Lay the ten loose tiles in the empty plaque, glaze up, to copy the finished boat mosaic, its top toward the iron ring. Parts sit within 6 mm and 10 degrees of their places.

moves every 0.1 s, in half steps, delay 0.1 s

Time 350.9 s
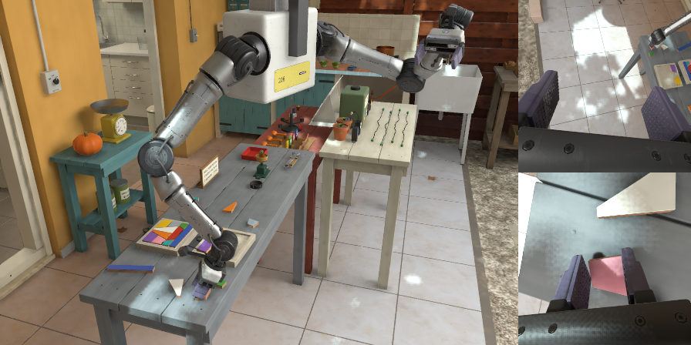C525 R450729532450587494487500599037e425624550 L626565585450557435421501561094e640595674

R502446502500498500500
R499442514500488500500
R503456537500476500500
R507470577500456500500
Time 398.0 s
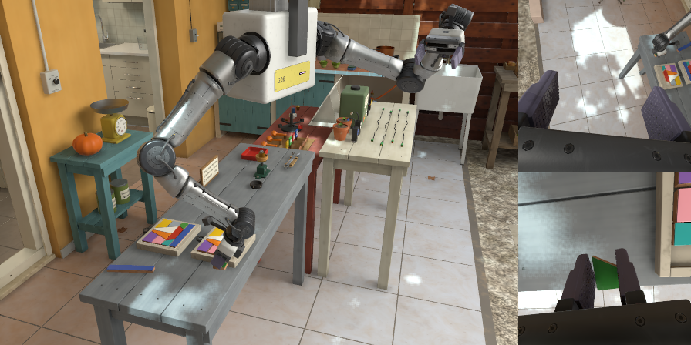C525 R464717556451587509518500598026e426622546 L626565585450557435421501561094e640595674

R519498593500424500500
R519500589500424500500
R521500590500424500500
R523500592500426500500
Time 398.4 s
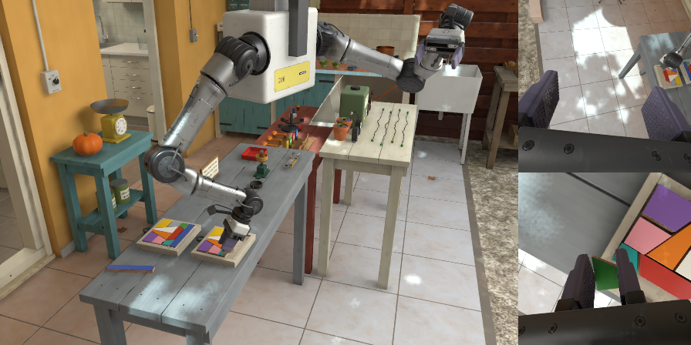C525 R469716576454587481462500592026e429629553 L626565585450557435421501561094e640595674

R525502592500426500500
R525502592500426500500
R525500590500428500500
R520500573500442500500
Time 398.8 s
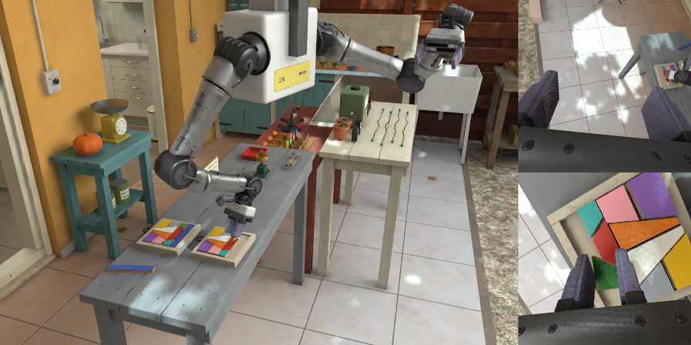C525 R474716597471586459418500558026e436638562 L626565585450557435421501561094e640595674

R515500550500460500500
R508500524500480500500
hold
hold
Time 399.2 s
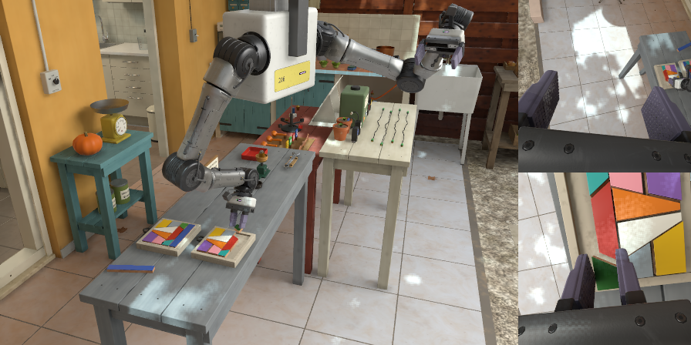C525 R477716606482586453406500535026e440643568 L626565585450557435421501561094e640595674

hold
hold
R502516500504500509500
R504528501509500518500
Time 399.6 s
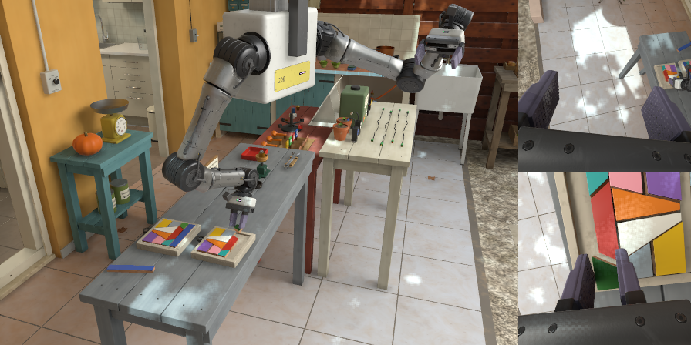C525 R477717606481586453406499535026e440643568 L626565585450557435421501561094e640595674

R506530501507500516500
R502524500502500509500
R500518500
R500512500
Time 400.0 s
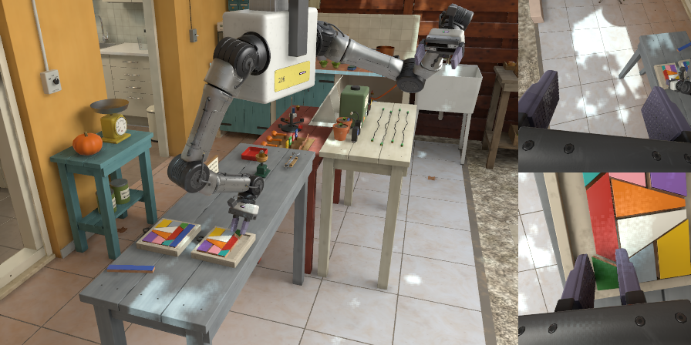C525 R477723606473586456407489535026e444645570 L626565585450557435421501561094e640595674

R497508504
R493504505502500500510
R493502505502500500506
hold
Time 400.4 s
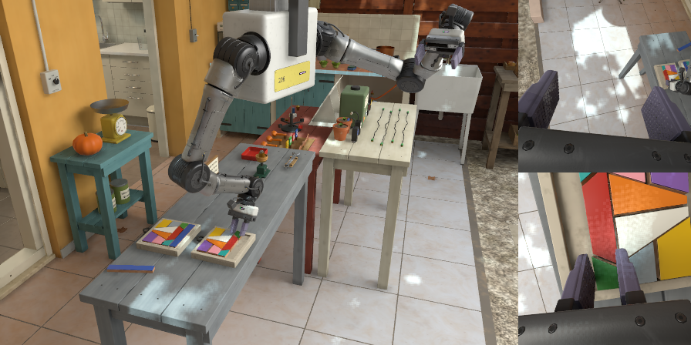C525 R477724607473586457407488535026e444645571 L626565585450557435421501561094e640595674

hold
hold
hold
hold
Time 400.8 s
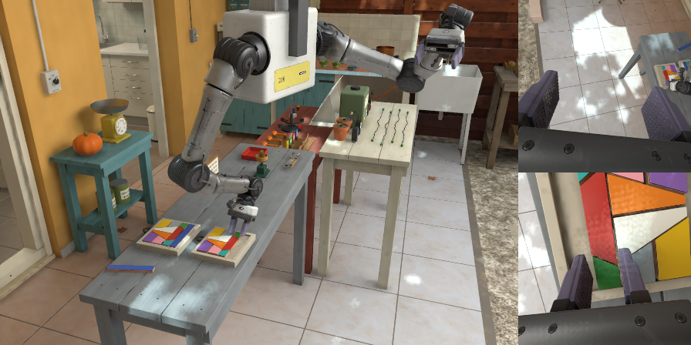C525 R476724607473586457407488535032e444645571 L626565585450557435421501561094e640595674

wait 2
R500482500
R498464500500502500511
R483464493498506500500
R463472483498514500500
R427480467498526498500
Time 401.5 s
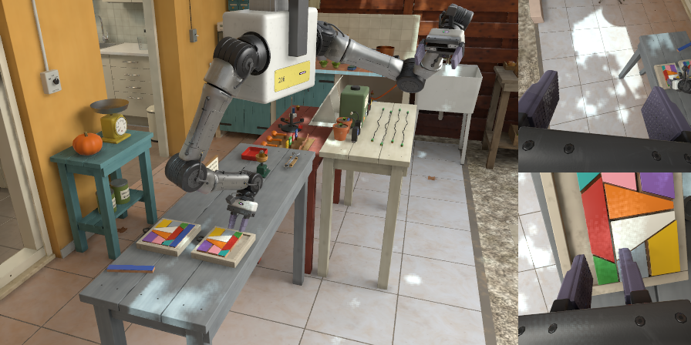C525 R475719606472586457408489537035e441644569 L626565585450557435421501561094e640595674

R399490454498538498500
R386496449498542498500
R388498450499542496500e442434454
R390500450496542497500e450434454
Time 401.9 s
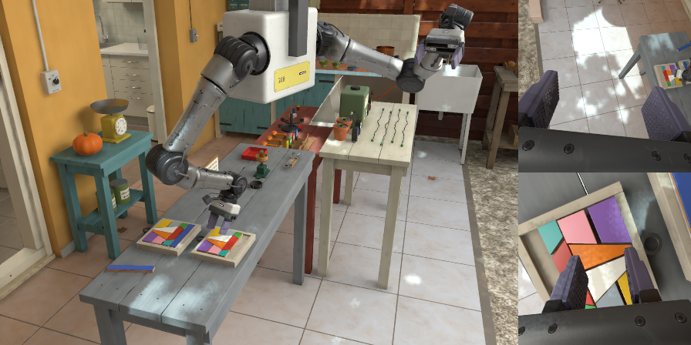C525 R456716598464586464420490559043e428633561 L626565585450557435421501561094e640595674

R390500450496544497500
R389500452496544497500
R389500452496542497500
R391500452498542498500
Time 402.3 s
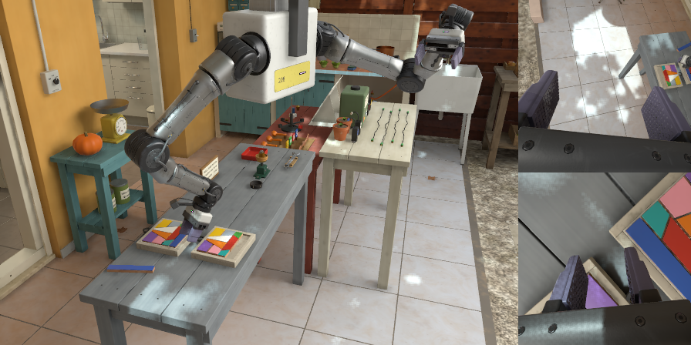C525 R431716587456586475443494582043e417618552 L626565585450557435421501561094e640595674

R391500452498542500500
R391500452496542499500
R393500455496542499500
R391502454496542499500
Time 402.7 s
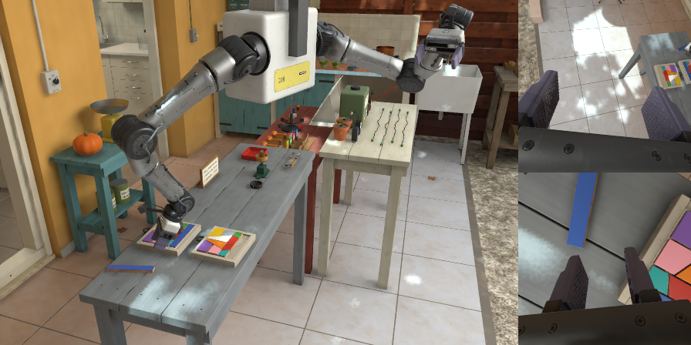C525 R408716577451587488471497596043e412605546 L626565585450557435421501561094e640595674

R397504453496542499500
R419502464498534500500
R448502476498522500500
R474502489
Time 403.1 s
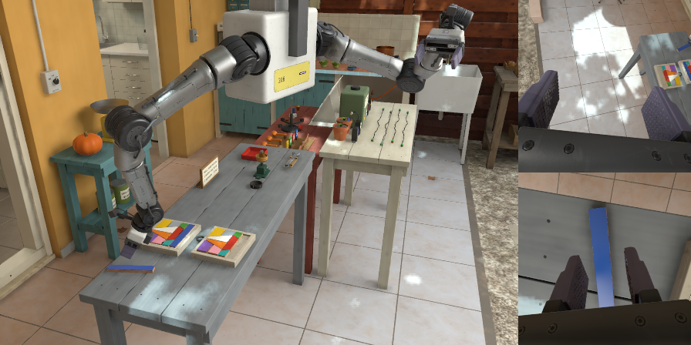C525 R386717568450587501501500600043e411599543 L626565585450557435421501561094e640595674

R492500498500502500500
hold
hold
hold
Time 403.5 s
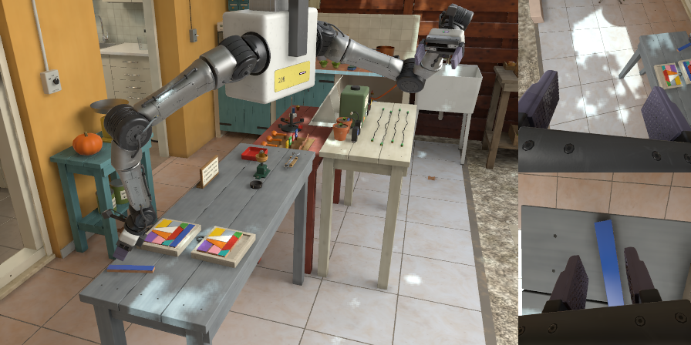C525 R383717566450587502505500600043e410598543 L626565585450557435421501561094e640595674

hold
hold
R500502502
hold
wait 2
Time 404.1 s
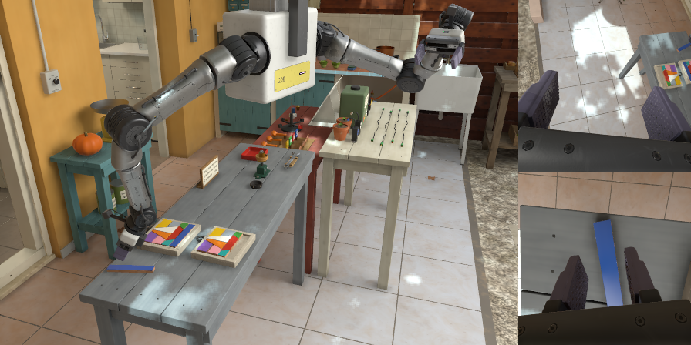C525 R383717566450587502505500600043e410598543 L626565585450557435421501561094e640595674

R508522500
R515544499
R516552499
R509542498500500500460
R504530499500500500460
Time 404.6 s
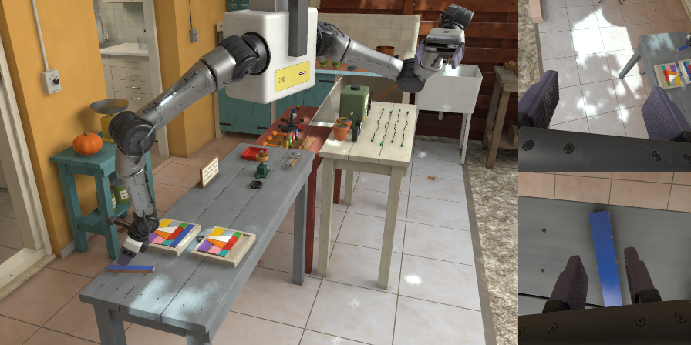C525 R385725566450587502505500600043e412605546 L626565585450557435421501561094e640595674

R502520500500500500460
R500510500
R500502500500500500460
hold
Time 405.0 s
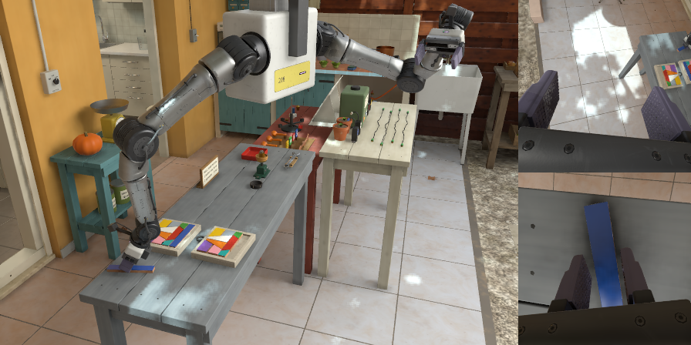C525 R385729566450587503505500600031e413609549 L626565585450557435421501561094e640595674

hold
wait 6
R498498498
hold
R500500500
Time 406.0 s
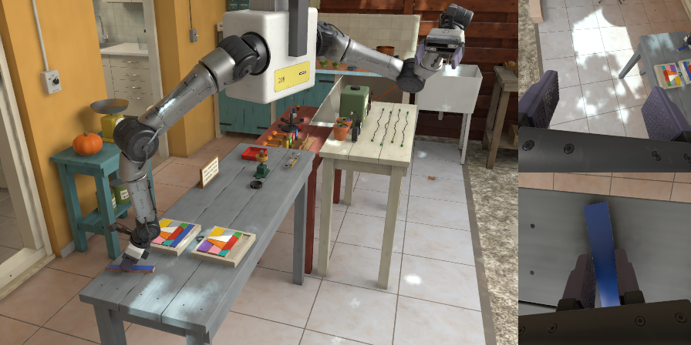C525 R385729566450587503505500600025e413609549 L626565585450557435421501561094e640595674

hold
R500496500
R500470500
R502444500
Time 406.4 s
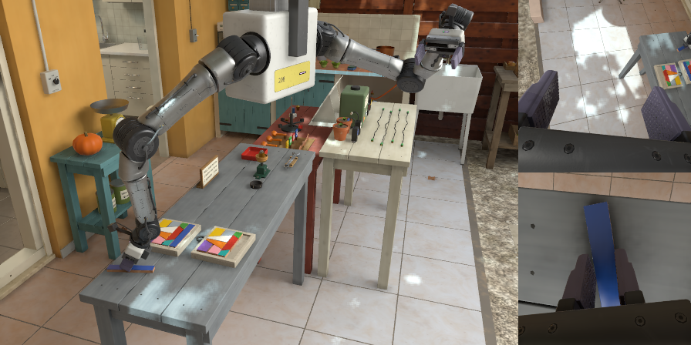C525 R385729566450587503505500600025e413609548 L626565585450557435421501561094e640595674

R516438501500494500500
R539450508500484500500
R574468517500470500500e508490481
R603484524500458500500
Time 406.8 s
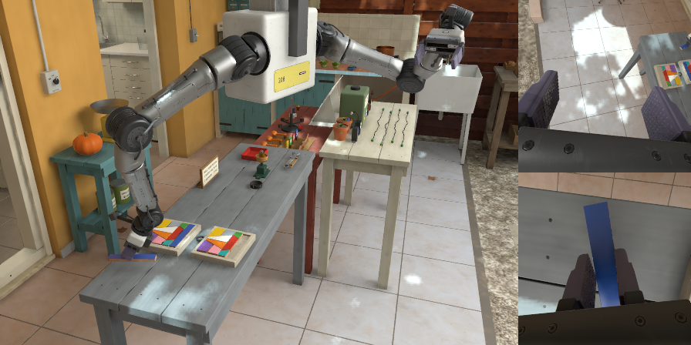C525 R390717567450587500499500600025e411599542 L626565585450557435421501561094e640595674

R619494525500452500500
R621500528500450500500
R621500526500452500500
R621500526500452500500
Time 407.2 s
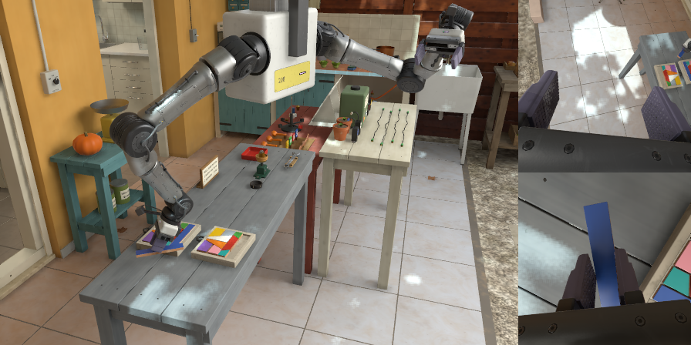C525 R414715572453587483466500594025e414605543 L626565585450557435421501561094e640595674

R621502526500452500500
R621502528500452500500
R623500528500452500500
R623500528500452500500
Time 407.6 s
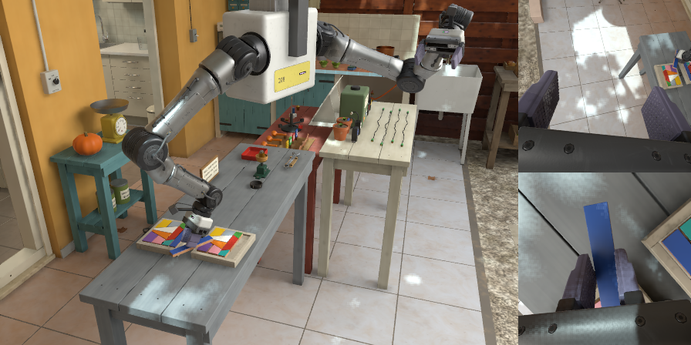C525 R440715577462587468434500576025e420618548 L626565585450557435421501561094e640595674

R625500528500450498500
R619500527500452498500e560558518
R595500523500464500500
R564500515500476500500
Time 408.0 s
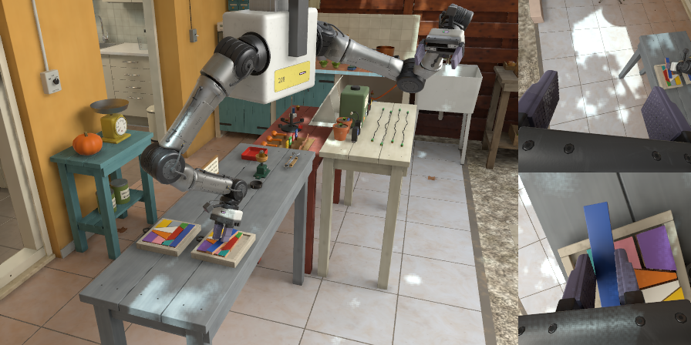C525 R467715583477587456412500547025e431631553 L626565585450557435421501561094e640595674

R531500508500488500500
R508500502500496500500
hold
hold
